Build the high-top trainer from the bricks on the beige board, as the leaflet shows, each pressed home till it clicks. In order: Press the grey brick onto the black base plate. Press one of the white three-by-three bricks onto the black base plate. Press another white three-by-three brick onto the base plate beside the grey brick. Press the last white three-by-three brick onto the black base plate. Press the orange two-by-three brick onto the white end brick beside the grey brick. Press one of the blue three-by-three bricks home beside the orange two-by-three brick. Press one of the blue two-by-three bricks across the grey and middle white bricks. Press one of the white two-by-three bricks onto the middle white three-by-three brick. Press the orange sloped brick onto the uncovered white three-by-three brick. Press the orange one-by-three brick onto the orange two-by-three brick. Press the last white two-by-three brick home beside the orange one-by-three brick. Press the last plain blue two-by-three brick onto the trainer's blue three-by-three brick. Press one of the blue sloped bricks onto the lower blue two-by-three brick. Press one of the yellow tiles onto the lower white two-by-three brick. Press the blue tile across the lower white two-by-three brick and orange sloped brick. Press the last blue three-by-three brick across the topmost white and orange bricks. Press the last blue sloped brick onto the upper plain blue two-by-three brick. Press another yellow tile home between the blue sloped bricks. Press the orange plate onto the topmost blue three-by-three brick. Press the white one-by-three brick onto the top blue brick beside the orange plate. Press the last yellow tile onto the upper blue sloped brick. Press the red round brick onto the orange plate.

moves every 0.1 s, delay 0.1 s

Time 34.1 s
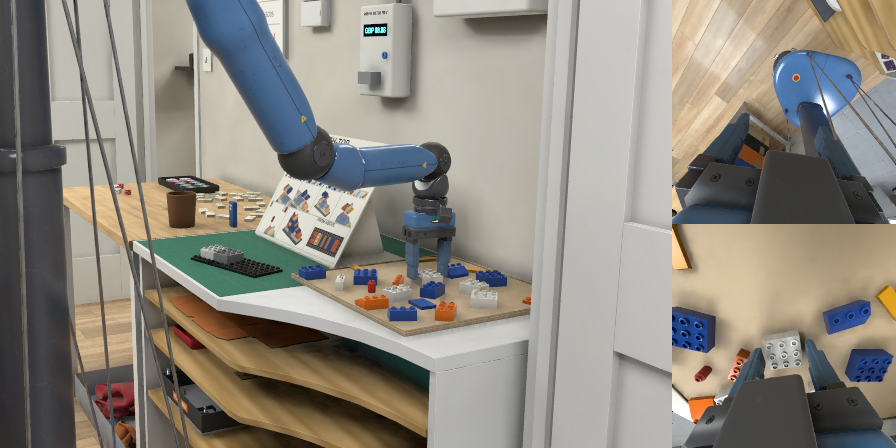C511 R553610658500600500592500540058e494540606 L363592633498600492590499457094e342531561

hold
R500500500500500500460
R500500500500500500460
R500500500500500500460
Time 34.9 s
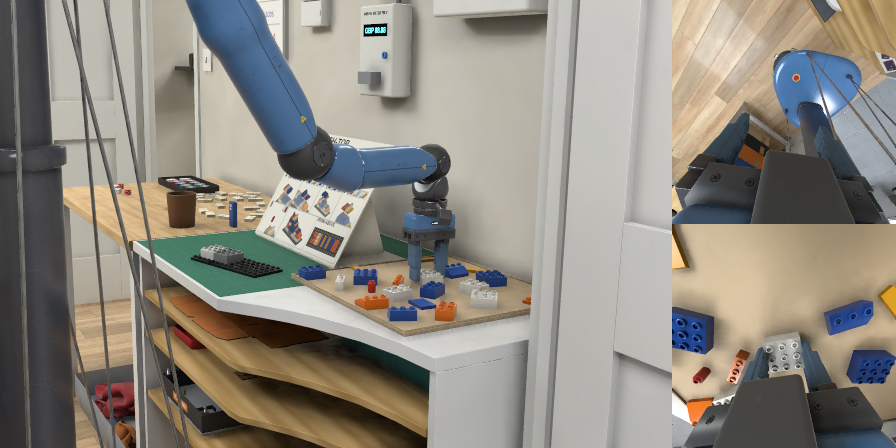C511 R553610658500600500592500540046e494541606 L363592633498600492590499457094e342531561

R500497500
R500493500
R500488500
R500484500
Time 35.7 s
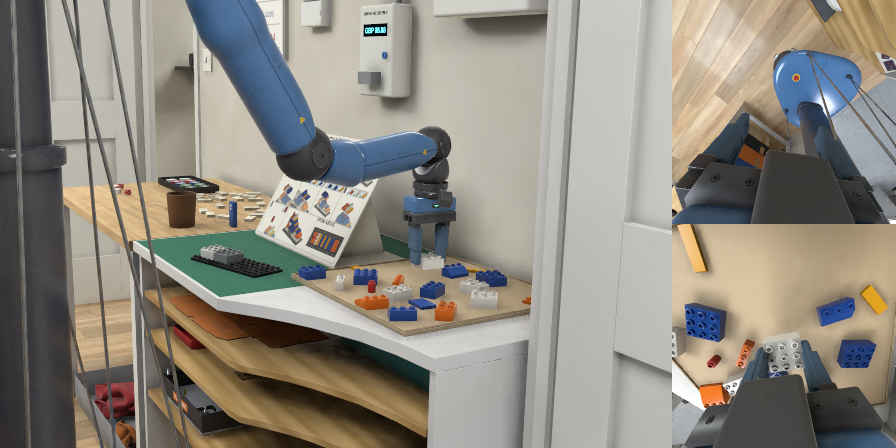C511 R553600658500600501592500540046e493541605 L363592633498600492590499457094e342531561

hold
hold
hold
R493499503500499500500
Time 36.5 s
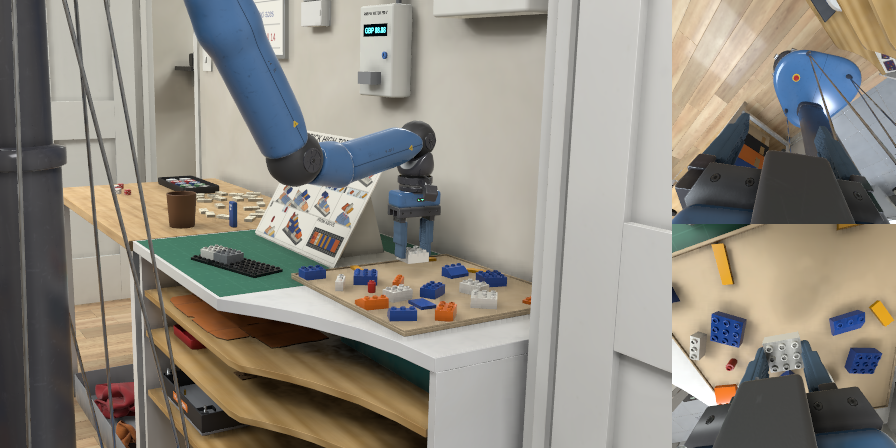C511 R541599663500600500590500544046e486544604 L363592633497600492590499457094e342531561

R437499524500493500500
R435500524500493500500
R434500525500492501500
R434499525500492501500
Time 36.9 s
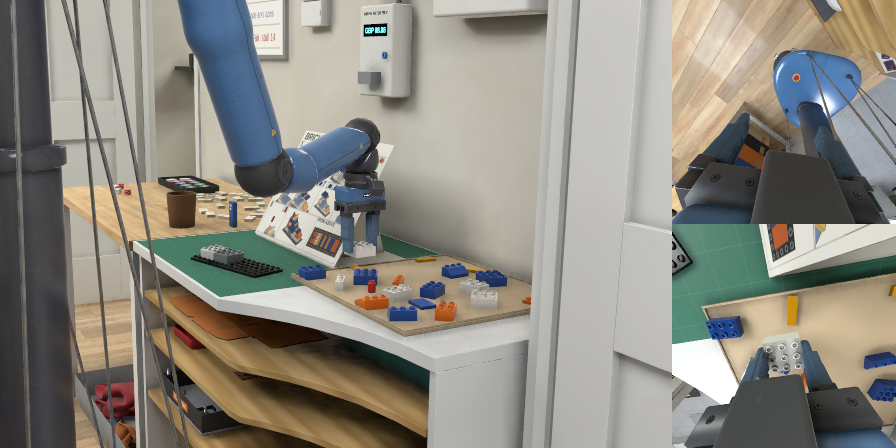C511 R512598673501600500584499554046e473548603 L363592633498600492590499457094e342531561

R435499525500492501500
R434500525500492501500
R434499525500493501500
R436499525500493501500
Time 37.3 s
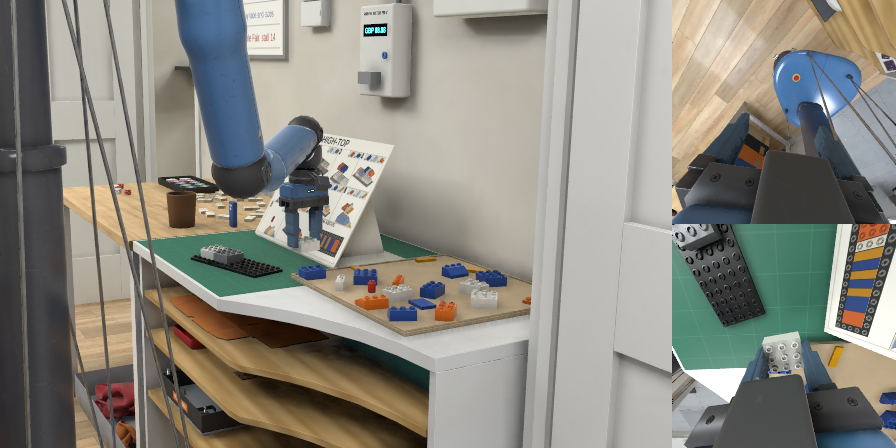C511 R483598683501600500577500564046e464549606 L363592633497600492590499457094e342531561

R439501524500493501500
R448506520500494501500
R460512516501495501500
R476517510
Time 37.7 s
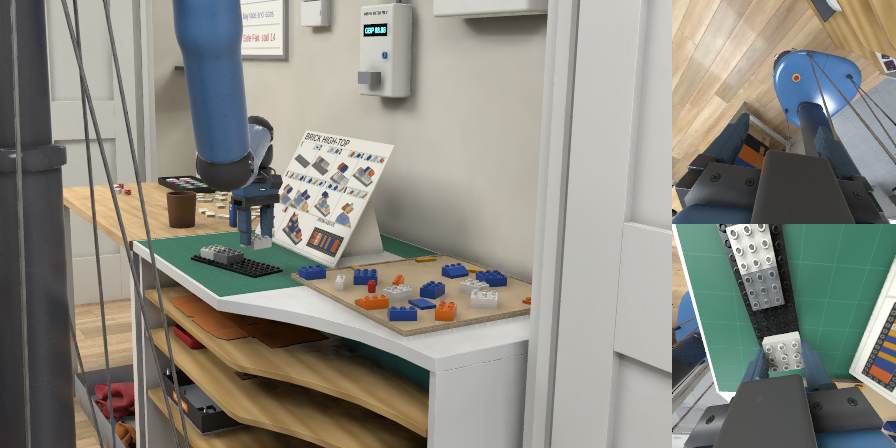C511 R460601692500600500571500570046e458547612 L363592633498600492590499457094e342531561

R489518505
R496515502500499500500
R499510500
R500505500
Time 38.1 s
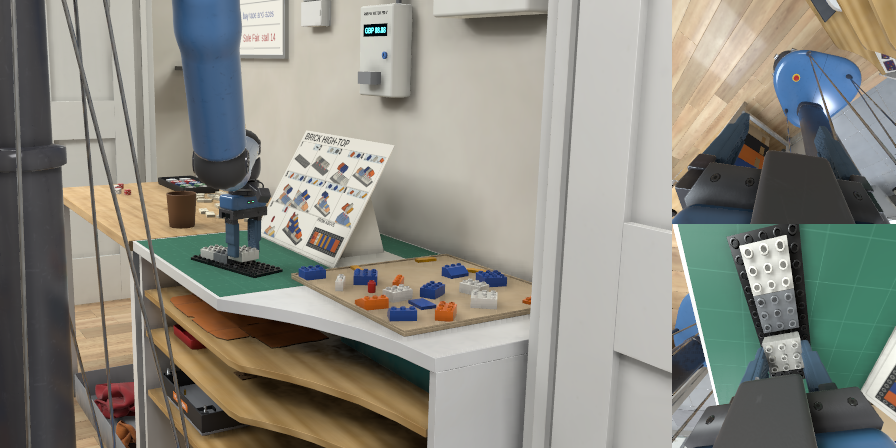C511 R457607693500600500570500572046e457546613 L363592633498600492590499457094e342531561

hold
hold
hold
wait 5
R498501503500501500500
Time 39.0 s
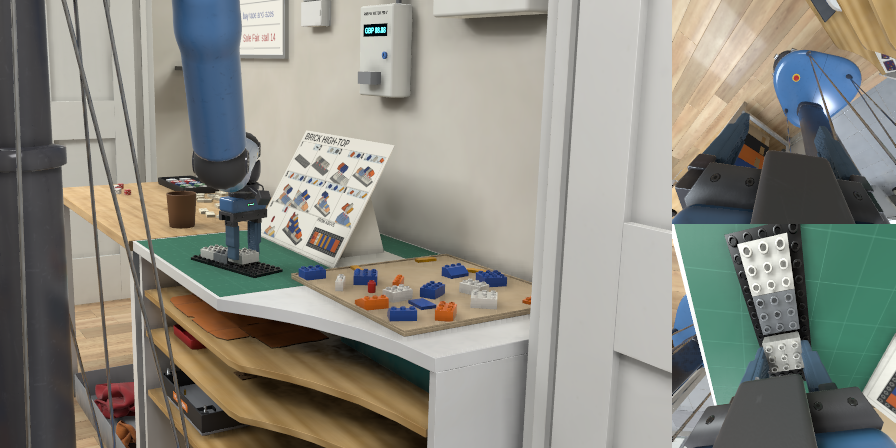C511 R457608693500600500570500571046e457546613 L363592633498600492590499457094e342531561

R497502505
R498503504
R499503502
R500503501
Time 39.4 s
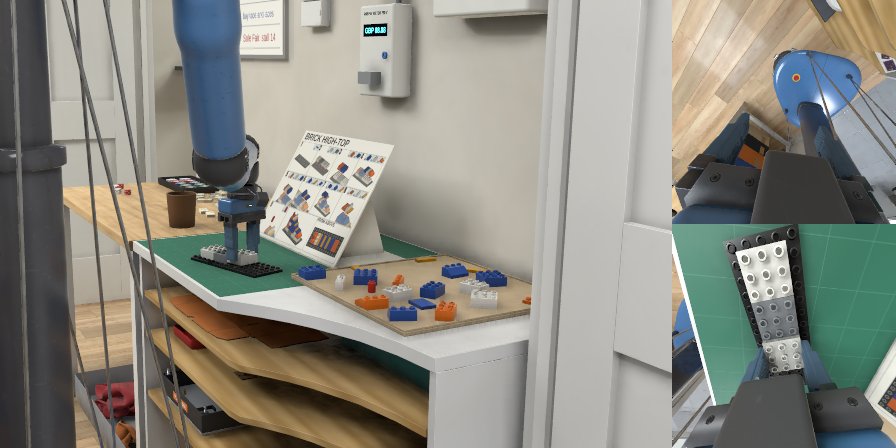C511 R456609694500600500571500571046e456545614 L363592633498600492590499457094e342531561

R500503500
hold
R500502499
hold
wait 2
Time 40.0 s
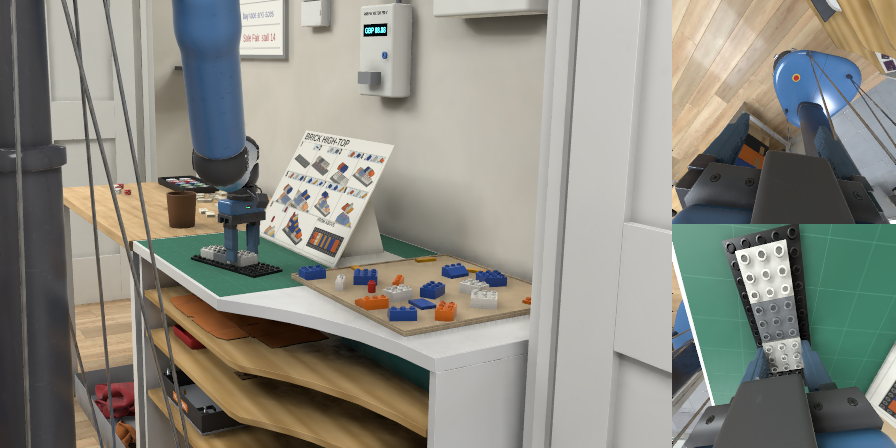C511 R456609695500600500571500571046e456545615 L363592633498600492590499457094e342531561

R500505499
R500507499
R500510499
R500512499
R500514499
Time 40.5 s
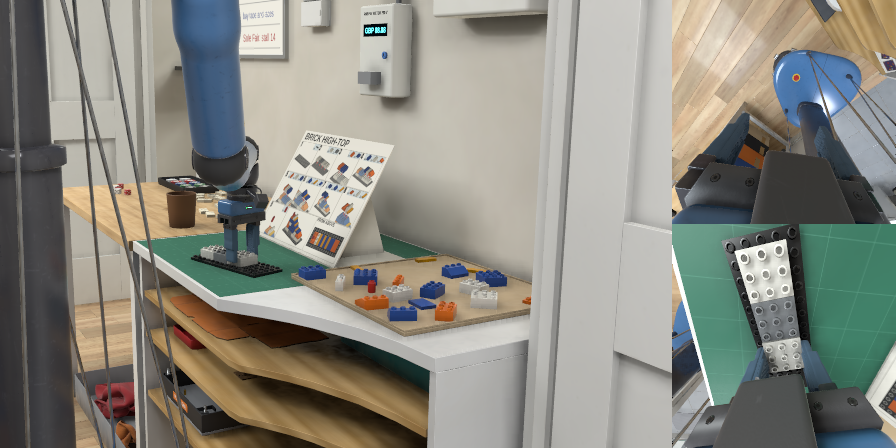C511 R456610695500600501571499571046e456545615 L363592632498600492590499457094e342531561

R500516499
R500514499
hold
hold
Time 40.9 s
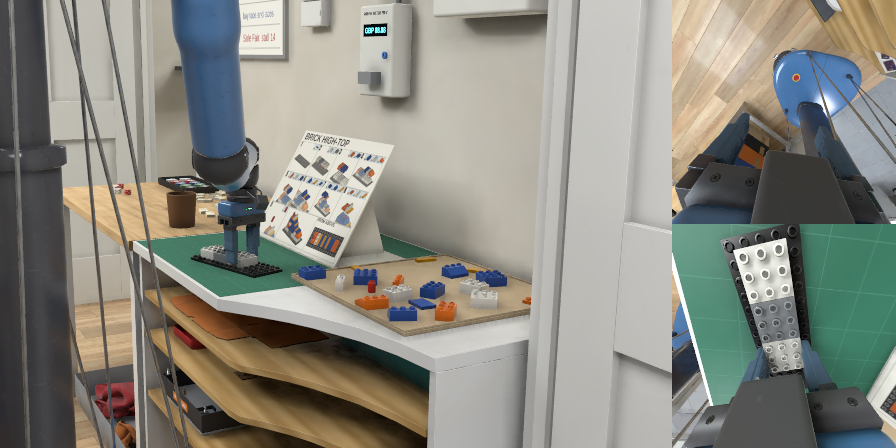C511 R456610695500600501571500571046e456545615 L363592632498600492590499457094e342531561

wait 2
R500507499
R500501499499500500512
R500499499
R500499499500500500500
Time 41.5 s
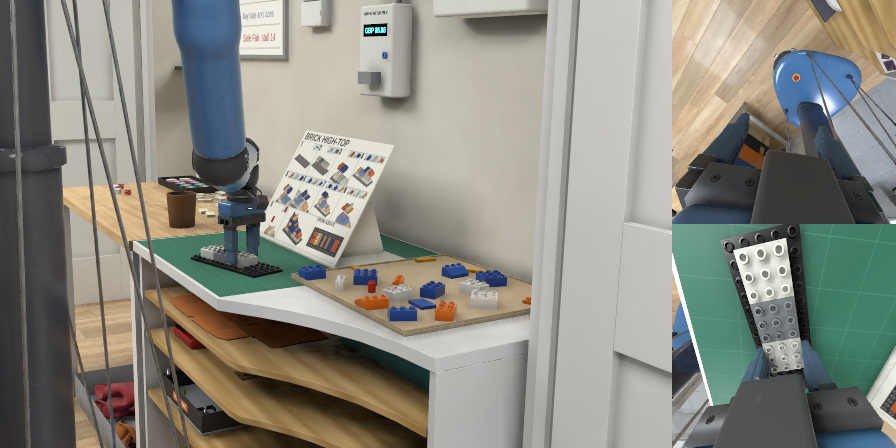C511 R456610695500600500571500571046e456545615 L363592633498600492590499457094e342532561

hold
hold
R500500500
R500500501
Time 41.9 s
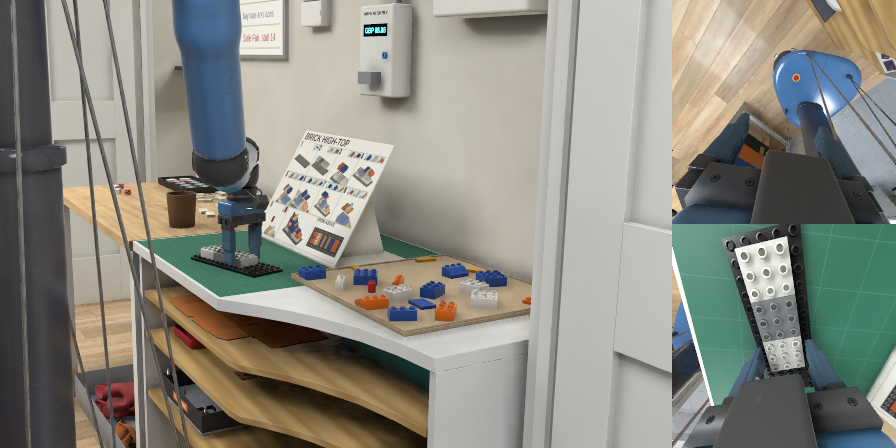C511 R456610694500600500571500571058e456545614 L363592633498600492590499457094e342532561

R500496501
R501491500
R504485497
R509481493500499500500
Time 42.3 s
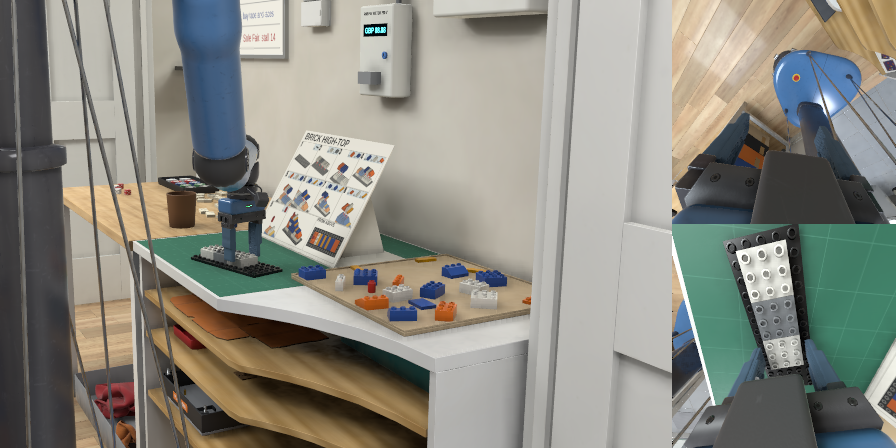C511 R457607694500600500571500571058e457546614 L363592633498600492590499457094e342531561

R520483486500497500500
R533487479500495500500
R545492472499493500500
R553497466499492500500
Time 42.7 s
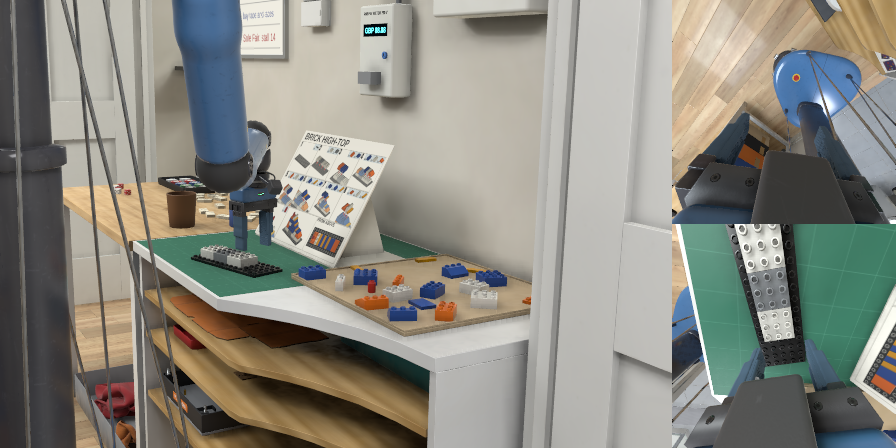C511 R468600687500600501566500575058e461549606 L363592633498600492590498457094e343531561

R557500463500492500500
R558501463500492500500
R558501463500492499500
R559500463499492499500
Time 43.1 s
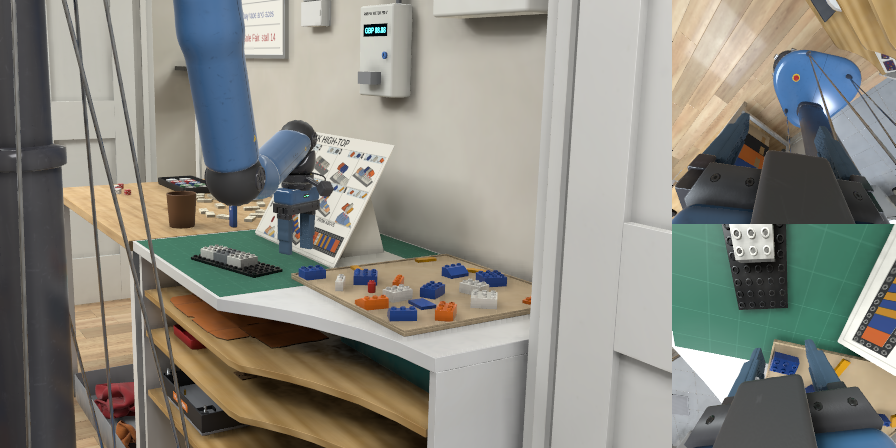C511 R490600674499600501558500581058e465551598 L363592633498600492590499457094e343531561

R559500463499491499500
R559500463500491499500
R559501463500492499500
R559501463499492499500
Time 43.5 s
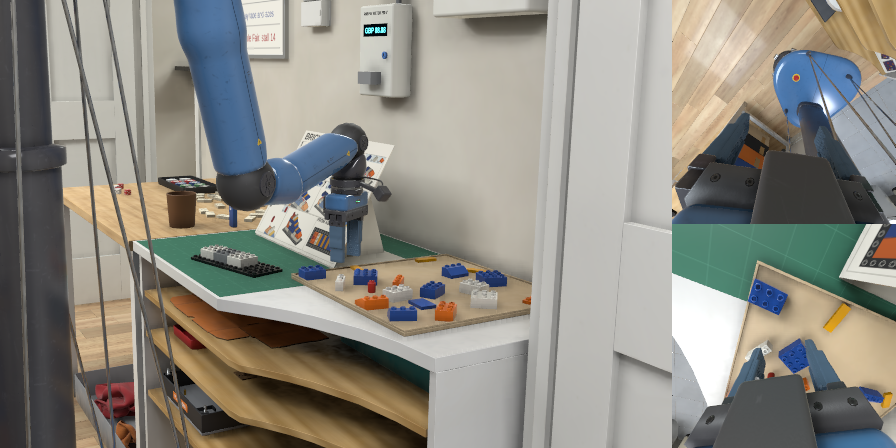C511 R516600658499600501547500588058e470552593 L363592633498600492590498457094e343531561

R559500463499492499500
R559500463500492500500
R559500464500491499500
R559500464499491499500
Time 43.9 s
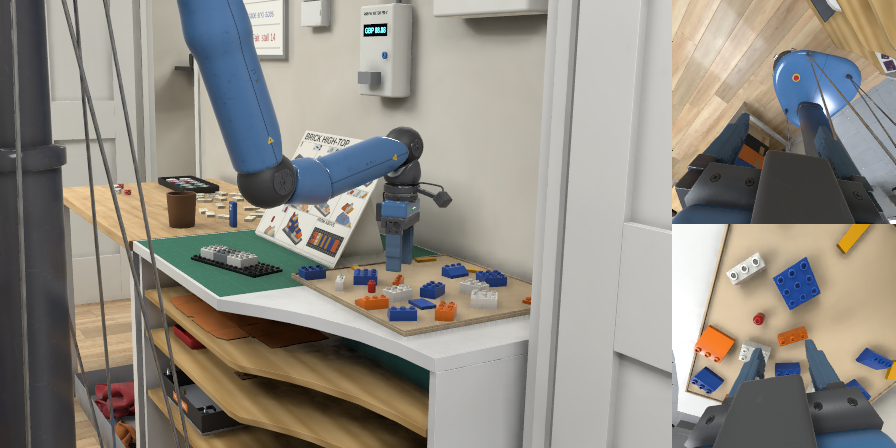C511 R544600640499600501534500594058e483549592 L363592633498600492590498457094e343531561

R558501464499492499500
R554502467500493499500
R544505473500494499500
R532506480500495499500
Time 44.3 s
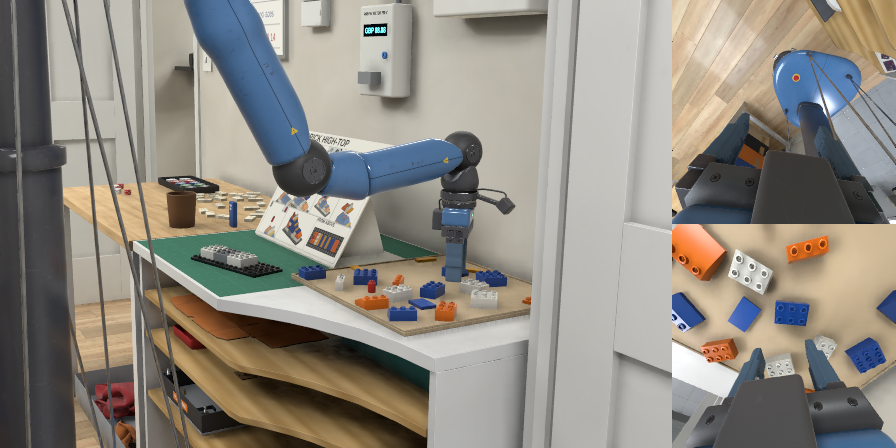C511 R568601626499600500523500597058e498543592 L363592633498600492590499457094e343531561

R518507489
R509506495
hold
hold
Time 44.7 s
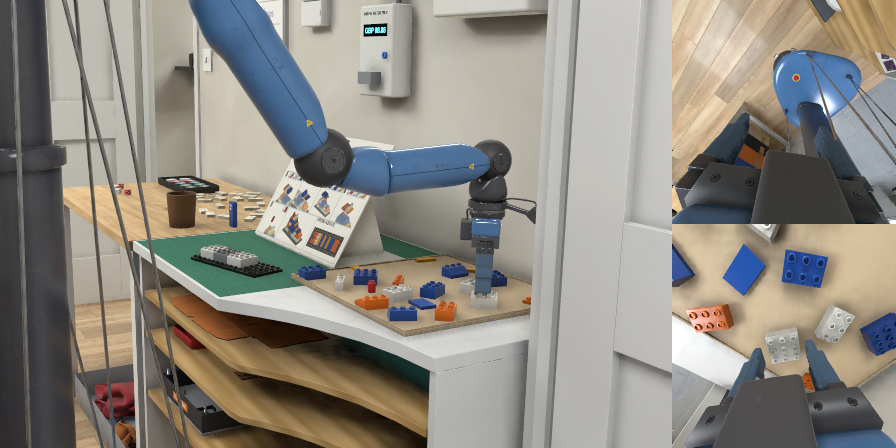C511 R576604621499600500520500598058e502541591 L363592633498600492590499457094e342531561

hold
hold
hold
R500506500
R501511500499499500500
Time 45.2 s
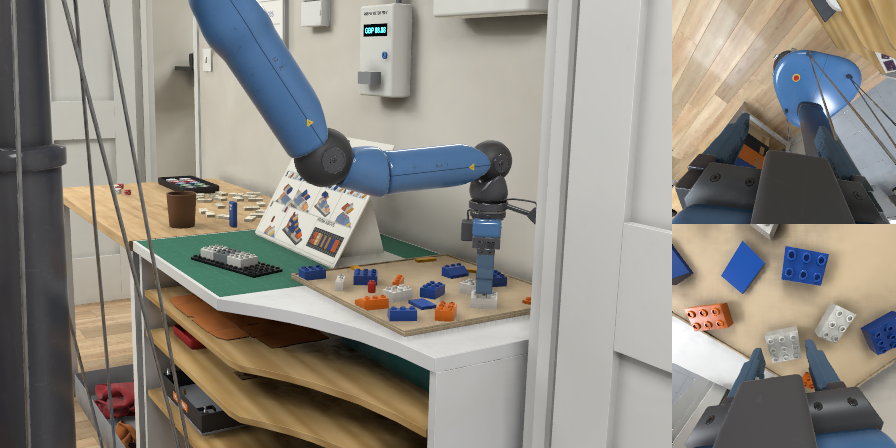C511 R576604621500600500520500598058e502541591 L363592633498600492590499457094e342531561

R501512500
R500511500
R500507500
R500502500
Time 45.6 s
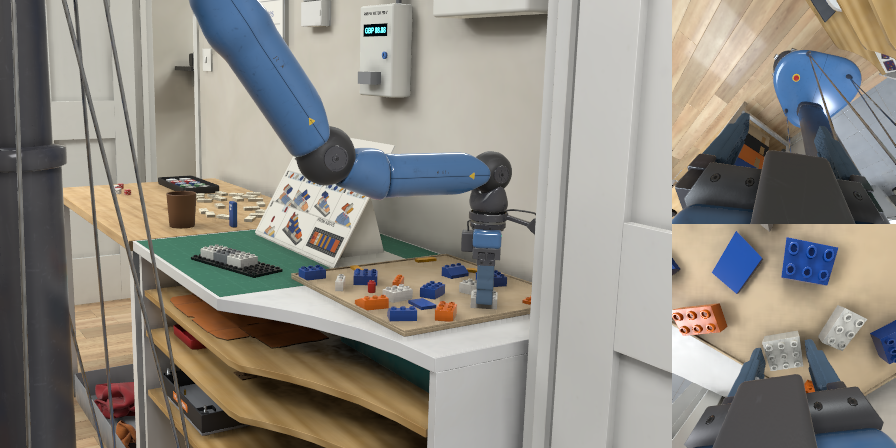C511 R576610621500600499519501598058e502540592 L363592633498600492590499457094e342531561

hold
R499499500500500500460
R500500500500500500460
R500500500500500500460
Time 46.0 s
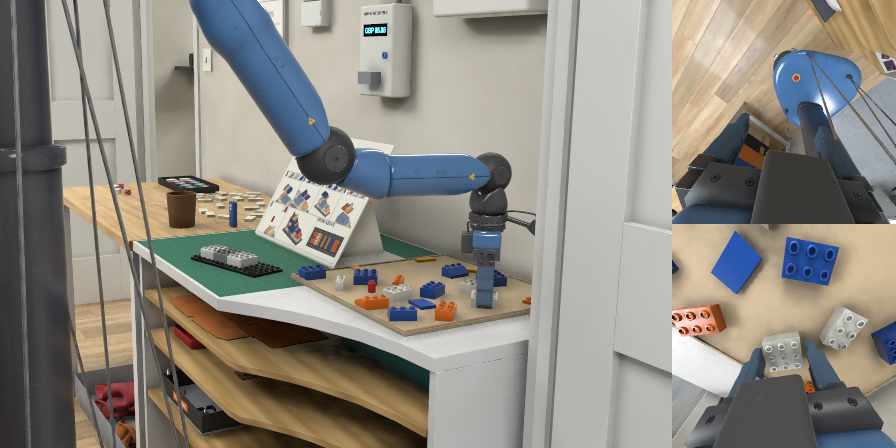C511 R576610621500600499519501598058e502540592 L363592633498600492590499457094e342531561

hold
R500499500500500500460
R500500500500500500490
R500499500500500500490
R500497500500500500490
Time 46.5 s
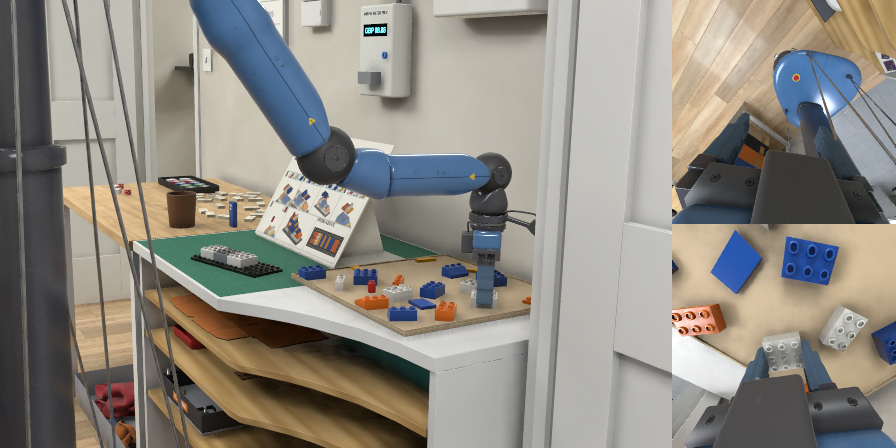C511 R576610621500600499519501598046e503540592 L363592633498600492590499457094e342531561

R500494500
R500489500
R500484500
R499481500
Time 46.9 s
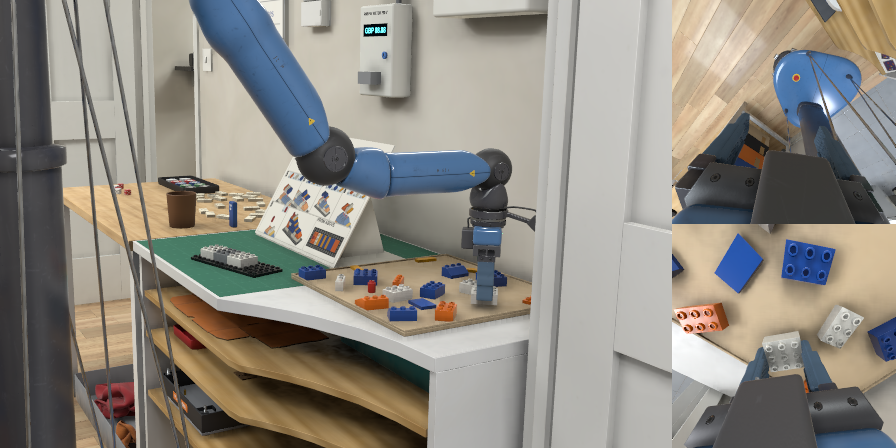C511 R576606621500600499519501598046e502541592 L363592633498600492590499457094e342531561

R499482500
R500487500
R501491500
hold
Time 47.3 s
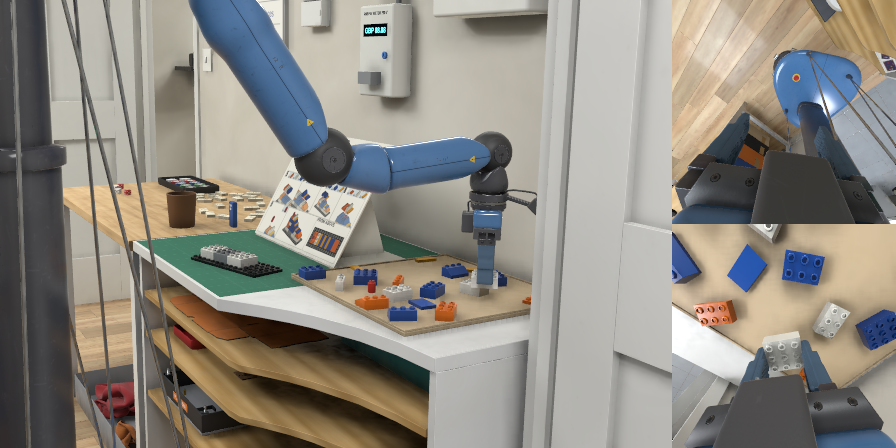C511 R576599621500600499519501598046e502541592 L363592633498600492590499457094e342531561

hold
hold
R493499504500501500500
R485499509500502500500
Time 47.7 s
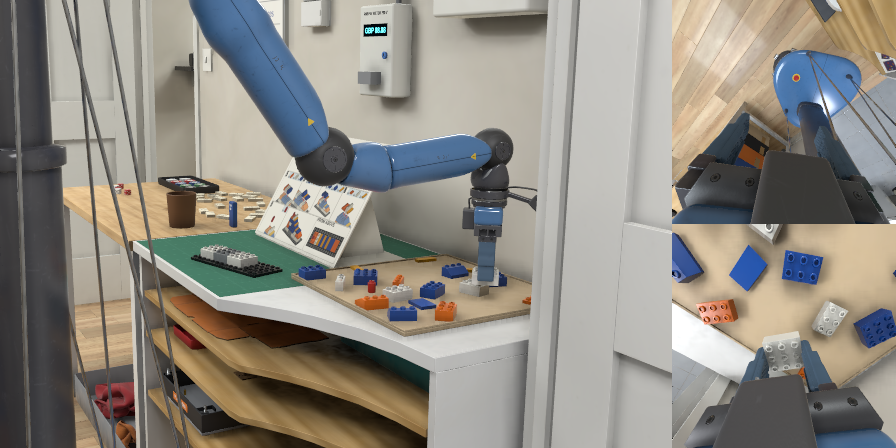C511 R576599621500600499519501598046e502541592 L363592633498600492590499457094e342531561

R473500516500504500500
R461499523500506500500
R450499530500508500500
R444499533500509500500
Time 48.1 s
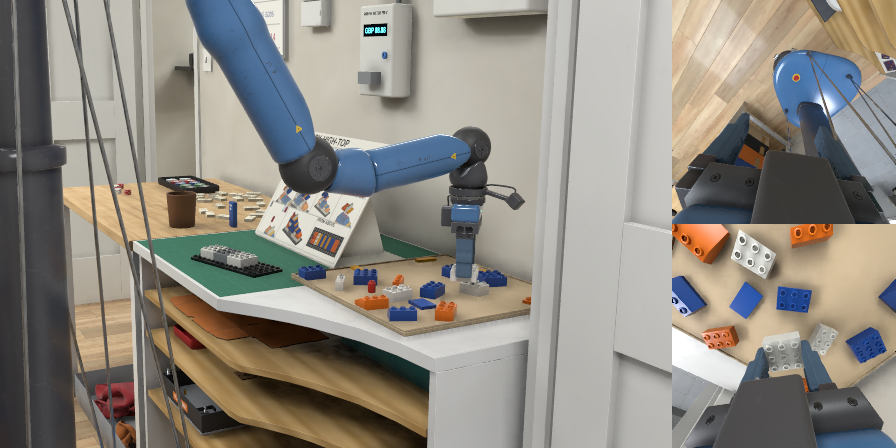C511 R562598629500600499526501597046e489547592 L363592633497600492590499457094e342531561

R442500534500509501500
R443500535501509501500
R442500535501509501500
R442500535500509501500
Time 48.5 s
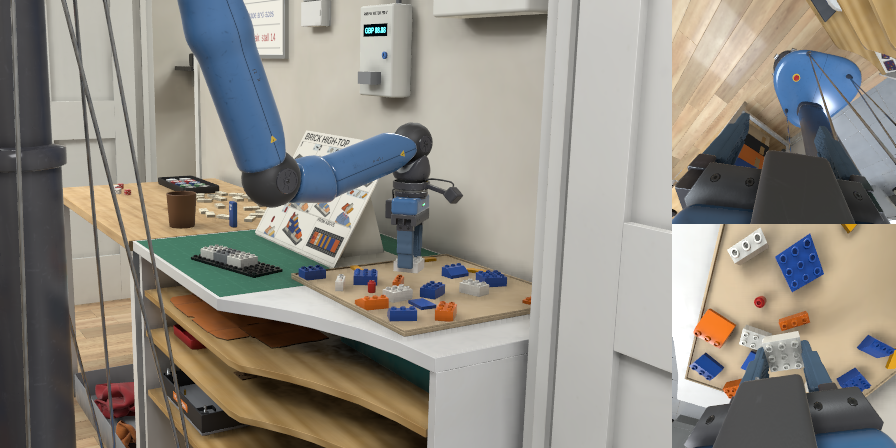C511 R539598642501600499538500593046e479550592 L363592633498600492590499457094e342531561

R442499535500509501500
R442499535500509501500
R442499535500509500500
R442500535501509500500
